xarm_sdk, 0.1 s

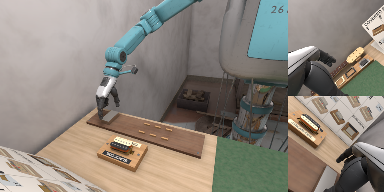R 372 -553 65, 0 -1 -100, 100 -9 0, 57, tips 15 -2 125, 15 96 125, 6 43 74. L 480 14 419, 0 0 -100, -100 0 0, 96, tips 15 12 123, 21 -106 124, 4 -106 125. Base. Camera 773 -169 414, -77 -42 -48, -45 89 -7
right.set_servo_cartesian([372.3, -552.9, 64.5, -179.8, 0.4, 84.7])
right.set_gripper_position(502)
right.move_thumb(15.1, -2.1, 124.7)
right.move_index(14.5, 95.7, 125.1)
right.move_middle(6.5, 43.5, 73.9)
left.set_servo_cartesian([479.8, 13.7, 418.7, -180.0, -0.1, -90.0])
left.set_gripper_position(850)
left.move_thumb(15.2, 12.0, 123.1)
left.move_index(21.2, -105.7, 124.2)
left.move_middle(4.1, -106.2, 125.3)
base.move(0.0, 0.0, 0.0)

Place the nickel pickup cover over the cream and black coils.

right.set_servo_cartesian([366.2, -561.1, 54.1, -179.7, 0.3, 88.3])
right.set_gripper_position(500)
right.move_thumb(15.2, -2.6, 124.6)
right.move_index(14.6, 95.9, 125.1)
right.move_middle(6.5, 43.0, 73.8)
left.set_servo_cartesian([480.1, 14.0, 418.6, -180.0, 0.0, -90.0])
base.move(-0.1, 0.1, 0.0)
